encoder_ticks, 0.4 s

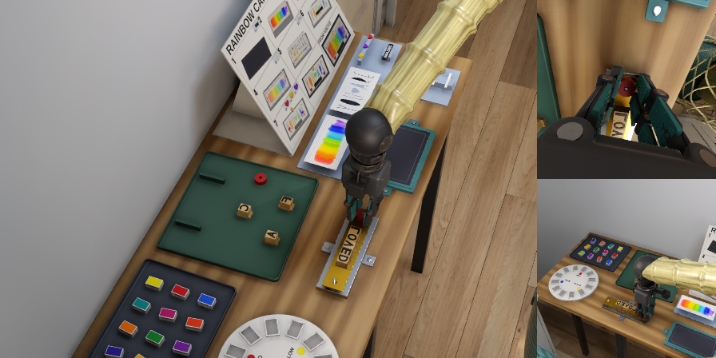R joints 134 25 54 122 120 61 163, 569 -15 44, 0 -1 -100, -100 -4 0, 22. Torso joints 475. Camera 130 1000 1472, 35 -53 -77, -86 -51 -3
3577,2338,2657,3436,3414,2744,3906,22,475

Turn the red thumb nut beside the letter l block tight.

3526,2369,2719,3436,3369,2798,3549,37,474
